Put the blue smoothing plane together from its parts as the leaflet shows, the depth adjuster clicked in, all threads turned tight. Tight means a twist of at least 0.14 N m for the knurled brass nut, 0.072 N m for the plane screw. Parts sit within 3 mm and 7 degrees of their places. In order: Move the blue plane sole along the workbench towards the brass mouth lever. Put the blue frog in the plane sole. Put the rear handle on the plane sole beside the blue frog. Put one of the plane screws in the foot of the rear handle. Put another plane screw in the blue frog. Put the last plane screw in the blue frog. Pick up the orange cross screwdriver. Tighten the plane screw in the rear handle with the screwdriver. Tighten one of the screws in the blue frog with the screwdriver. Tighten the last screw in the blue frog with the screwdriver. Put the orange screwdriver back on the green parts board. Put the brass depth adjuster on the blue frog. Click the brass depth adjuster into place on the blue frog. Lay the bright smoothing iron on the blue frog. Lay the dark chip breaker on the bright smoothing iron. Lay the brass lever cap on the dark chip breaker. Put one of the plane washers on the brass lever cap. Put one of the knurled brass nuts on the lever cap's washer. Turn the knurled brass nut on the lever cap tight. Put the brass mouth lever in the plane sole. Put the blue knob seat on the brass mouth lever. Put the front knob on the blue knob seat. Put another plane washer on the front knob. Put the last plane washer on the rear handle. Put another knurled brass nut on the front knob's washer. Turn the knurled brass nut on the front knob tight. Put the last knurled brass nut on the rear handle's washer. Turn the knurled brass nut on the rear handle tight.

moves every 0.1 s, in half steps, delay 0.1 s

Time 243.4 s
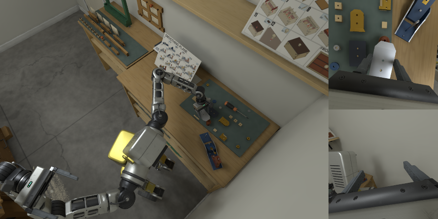C562 R412658256592524469470493405110e372710243 L551810405521593469417500444060e471739437

L486522629498482499500
L487522621498482499500
L490520597500484500500
L492518567500490500500
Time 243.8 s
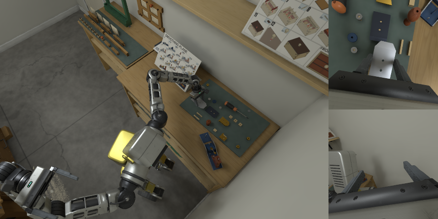C562 R412658256592524469470493405110e371710243 L548814431525592471425500434060e466741437

L497522534
L499522513501498498500
L500514503
hold
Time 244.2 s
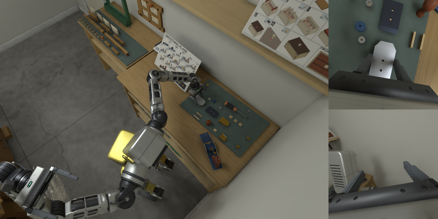C562 R412658256592524469470493405110e371710243 L547819435527592472427500432060e467742437

hold
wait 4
L500502500
L500508500
L501514498
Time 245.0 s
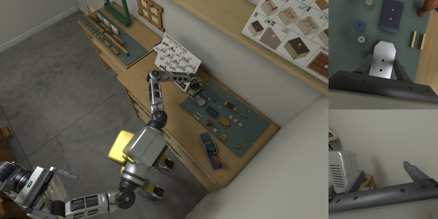C562 R412658256592524469470493405110e371710243 L547819435527592472427500432060e467742437

L498518499
L498514499e504512501
L500508500
L500504500
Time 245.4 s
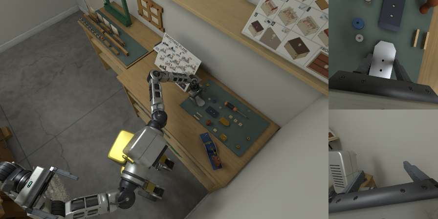C562 R412658256592524469470493405110e372710243 L547823435527592472427500432060e468744437

hold
L500500500
hold
L500500500500500500520
hold
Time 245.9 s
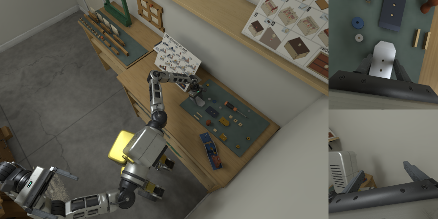C562 R412658256592524469470493405110e372710243 L547823435527592472427501432065e468743437

hold
hold
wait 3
L500492500
L500482500502500501500
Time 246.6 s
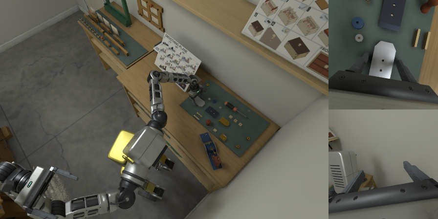C562 R412658256592524469470493405110e372710243 L547822435527592472427501432080e468743437

L500480500508500509500
L500484500515500516500
L500484500526500525500
L499480502536500534500
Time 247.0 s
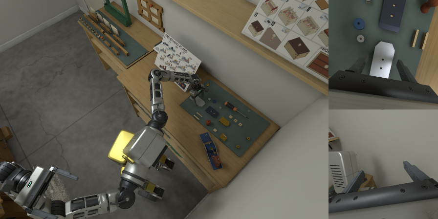C562 R412658256592524469470493405110e372710243 L547818435516597483427500432080e472738437

L500476500541500538500
L500474500542500540500e569498497
L500474500544500538500e568512495
L500476500541500535500
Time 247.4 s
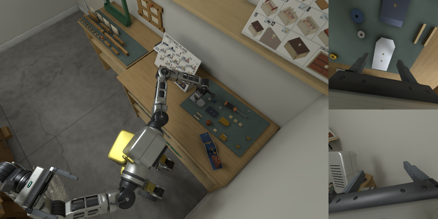C562 R412658256592524469470493405110e372710243 L547813435487598514427500432080e486737436

L500484500529500528500
L500496500518500519500
L499510502511500509500
L499518502
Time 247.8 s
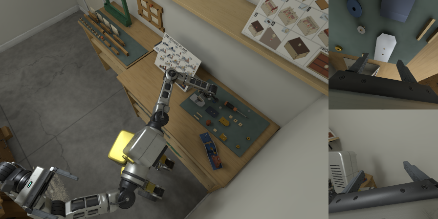C562 R412658256592524469470493405110e372710243 L547812435473592530427500432080e495740435

L500512500
hold
hold
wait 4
L500510500
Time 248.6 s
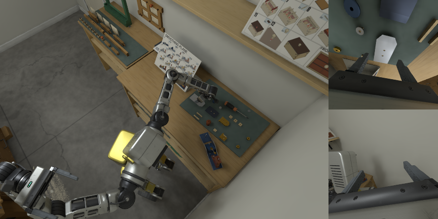C562 R412658256592524469470493405110e372710243 L547813435473592530427500432080e495740435

L500520500
L500534500
L501542498
L501538498
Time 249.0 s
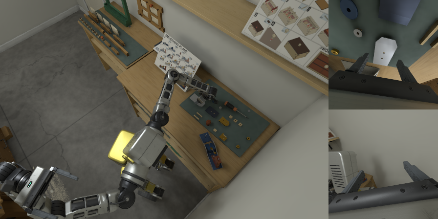C562 R412658256592524469470493405110e372710243 L547819435473591530427500432080e498741434

L500526500
L500512500
hold
hold
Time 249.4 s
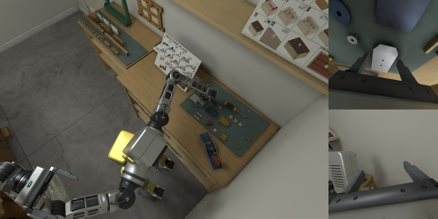C562 R412658256592524469470493405110e372710243 L547823435473591530427500432080e499742434

L500500500500500500471
hold
hold
hold
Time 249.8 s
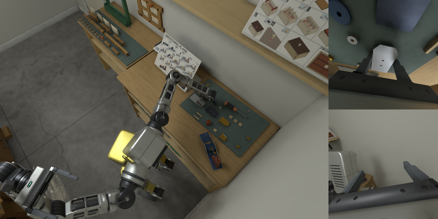C562 R412658256592524469470493405110e372710243 L547823435473591530427500432060e499742434

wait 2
L501490498
L501480496
L501472480496502499500
L503470457490506499500
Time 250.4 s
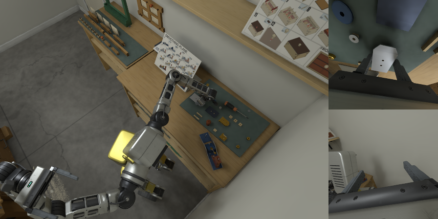C562 R412658256592524469470493405110e372710243 L547820433473592528426499432060e498741434

L508466427483510496500
L511462401477512493500
L515460386474514491500
L513458379472514489500
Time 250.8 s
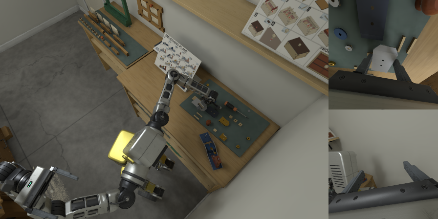C562 R412658256592524469470493405110e372710243 L550812414480597516420493440060e497741434

L512456376471516488500
L514456377471516488500
L515456376472516486500
L514456374473516485500
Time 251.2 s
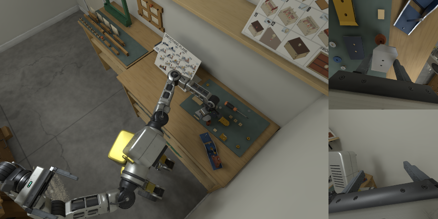C562 R412658256592524469470493405110e372710243 L553803387491600497413490452060e501742433

L514454374473516485500
L514454377475516483500
L514454377473516482500
L513458381476516482500
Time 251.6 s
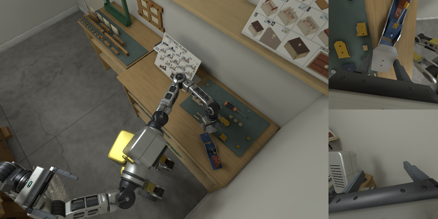C562 R412658256592524469470493405110e372710243 L556793360502598478407494464060e511746429

L511474399479512484500e546510474
L510496421482510487500e533504481
L505530454489506491500
L500560484494504495500
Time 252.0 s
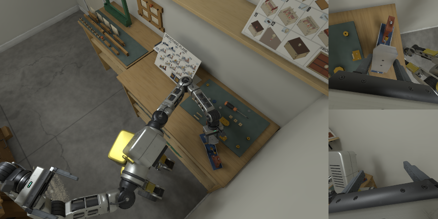C562 R412658256592524469470493405110e372710243 L558792342509594466404499472060e519748424

L497574503
L498572511
L498552509
L498532506
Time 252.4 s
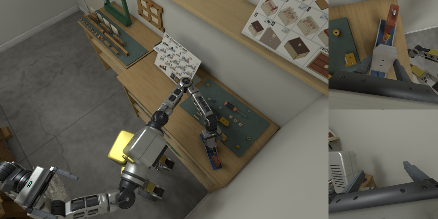C562 R412658256592524469470493405110e372710243 L557806343509593465404499473060e517750425

L499514504
hold
hold
hold
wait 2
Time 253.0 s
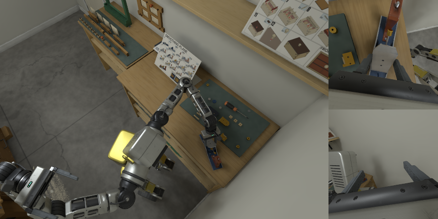C562 R412658256592524469470493405110e372710243 L557808343509593465404499473060e517750425

hold
L501500498
L500502497
L501506496
L500506494
L501504496
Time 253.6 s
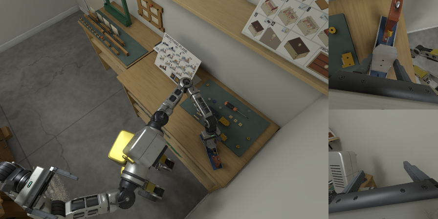C562 R412658256592524469470493405110e372710243 L557809343509593465404499473060e518751425

L501502496
L500502497
hold
hold
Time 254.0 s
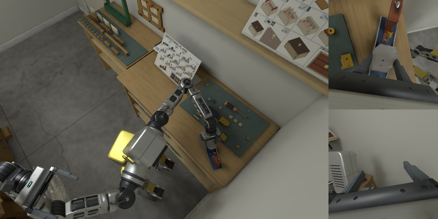C562 R412658256592524469470493405110e372710243 L557810342509593465404499473060e518751424

hold
L501500498
L501502498
L501504496
L502506494
L502506494
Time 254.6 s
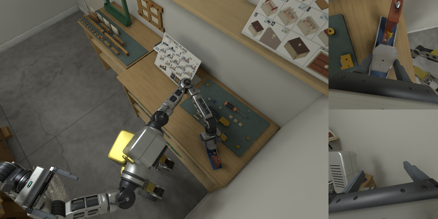C562 R412658256592524469470493405110e372710243 L558811341509593465404500473060e519752424

hold
L500502497
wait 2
L500502497500500500500
L498502499
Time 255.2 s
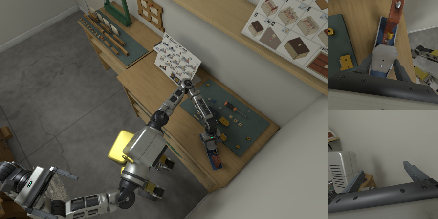C562 R412658256592524469470493405110e372710243 L558811341509593466404500473060e519752423

hold
hold
L500502497
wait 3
L498500496
hold
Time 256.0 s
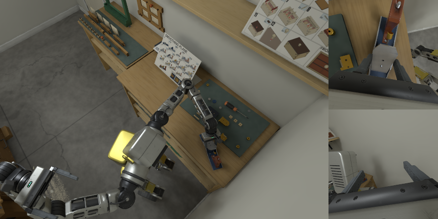C562 R412658256592524469470493405110e372710243 L558811341510594466404500473060e520752423

hold
L501498498
L503498500
hold
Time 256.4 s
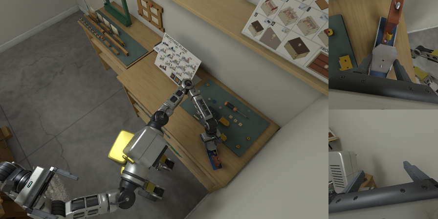C562 R412658256592524469470493405110e372710243 L558811340509593466404500473060e520752423

L503500503
L500500503
L500500503
L499500502
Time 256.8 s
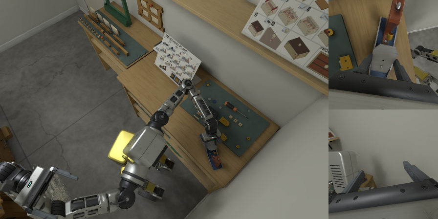C562 R412658256592524469470493405110e372710243 L558811341509593465404499473060e520752423

L499500502
L497500500
hold
hold
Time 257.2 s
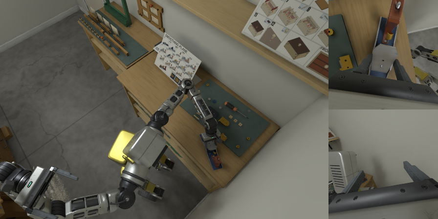C562 R412658256592524469470493405110e372710243 L558811341509593465404500473060e519752423

L500500500
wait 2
L501500498
hold
L501502498
L501504496
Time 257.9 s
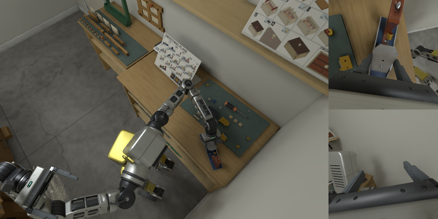C562 R412658256592524469470493405110e372710243 L558812340509593465404500473060e520752423

L501506493
L501506493
L502506494
L502506494
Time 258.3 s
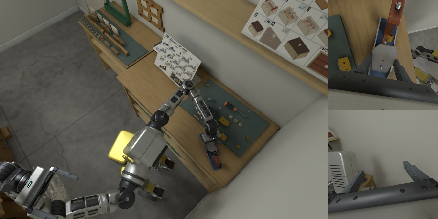C562 R412658256592524469470493405110e372710243 L558813339509593465404500473060e521753422

L501504496
L501502496
hold
hold
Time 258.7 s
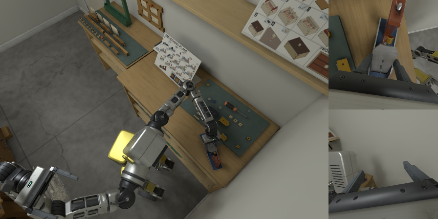C562 R412658256592524469470493405110e372710243 L559814338509593465404500473060e522754421

L500500500
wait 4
L500500500500500500520
hold
hold
hold
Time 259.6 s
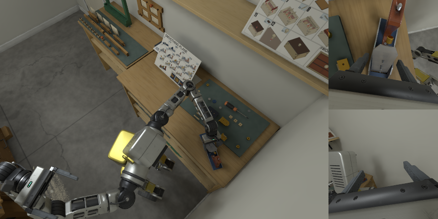C562 R412658256592524469470493405110e372710243 L559814338509593465404500473080e522754422

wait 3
L498494506
L497486513
L496470517
L495454515
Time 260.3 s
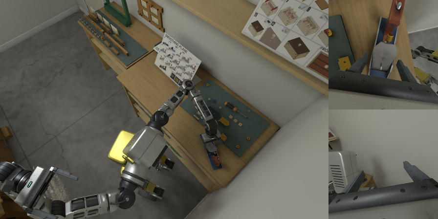C562 R412658256592524469470493405110e372710243 L558811341510593465404500473080e520752423

L502454525505496504500
L508468546512492510500
L517486578521486518500
L526496610530480523500
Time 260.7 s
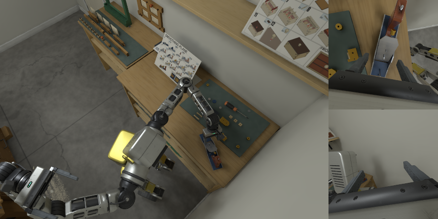C562 R412658256592524469470493405110e372710243 L560803351504596474406495467080e517749425

L530500630536476526500
L531502638541476525500
L531502641544474525500
L533500642547474522500
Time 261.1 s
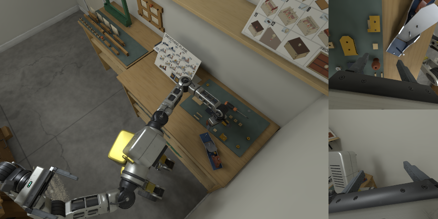C562 R412658256592524469470493405110e372710243 L566803380488599502415490448080e517749425

L529500634545476518500
L526502620541480514500
L521518589531484511500
L514538551520490507500
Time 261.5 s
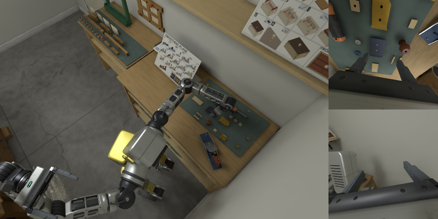C562 R412658256592524469470493405110e372710243 L571805405474593525426497433080e521751423

L507546525511496502500
L503540508
L500524503
L500510500
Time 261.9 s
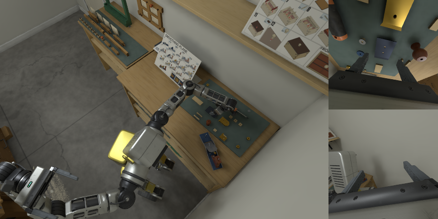C562 R412658256592524469470493405110e372710243 L572813409472591529427500432080e522753421

hold
hold
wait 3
L500508500
L500520500
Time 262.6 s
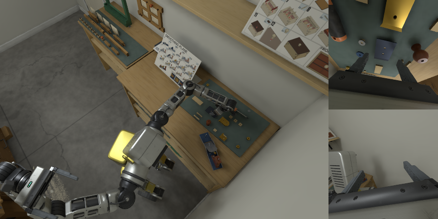C562 R412658256592524469470493405110e372710243 L572813409472592529427500432080e522753421

L500534500500502500500e507502495
L500544500
L501536498
L501526498
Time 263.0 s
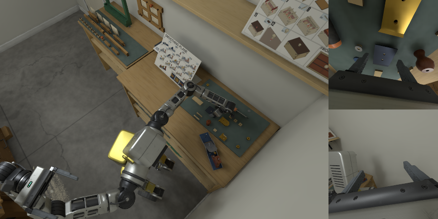C562 R412658256592524469470493405110e372710243 L572821408472591530426500432080e523754420

hold
hold
hold
L500500500500500500471
hold
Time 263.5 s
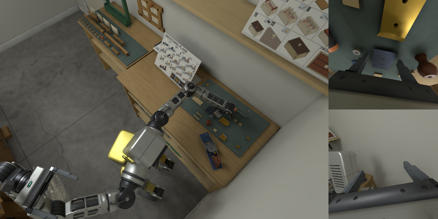C562 R412658256592524469470493405110e372710243 L573823408473591530426500432080e524755420

hold
hold
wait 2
L500486500500500500490
L500466500
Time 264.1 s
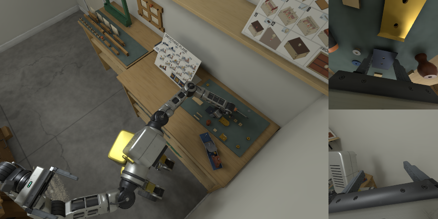C562 R412658256592524469470493405110e372710243 L573823408472591530426500432059e523755420

L500434500
L498406499
L498390496
L496390489497502500500
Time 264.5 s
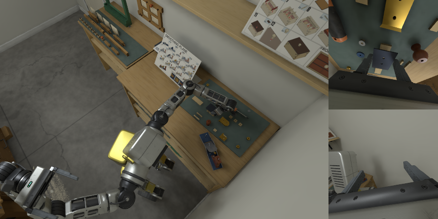C562 R412658256592524469470493405110e372710243 L573807408473592529426500433058e522751422

Re500502500 L490412462487508497500e495474506
L484440433477512493500e491476511
L476470405469516489500e486486509
L472492383462520486500
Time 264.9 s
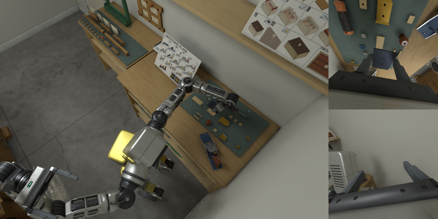C562 R412658256592524469470493405110e371710243 L570790398479596520422495438058e520746424

L471500372458524482500
L471500369457524479500
L469500367459524477500
L471502369460524476500
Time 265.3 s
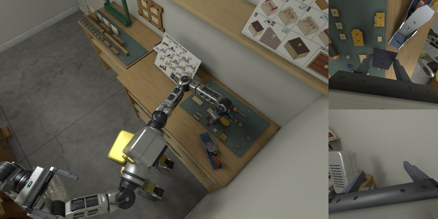C562 R412658256592524469470493405110e371710243 L564789370495600493411492455058e517746425

L472508380464522477500
L474518398469520478500
L481540430476514485500
L488560465487508491500
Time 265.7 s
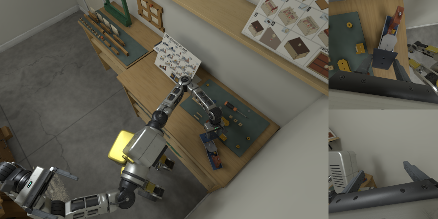C562 R412658256592524469470493405110e371710243 L558792347508595470404499471058e517747425

L494570492
L496570505
L499554507498500499500
L500532506
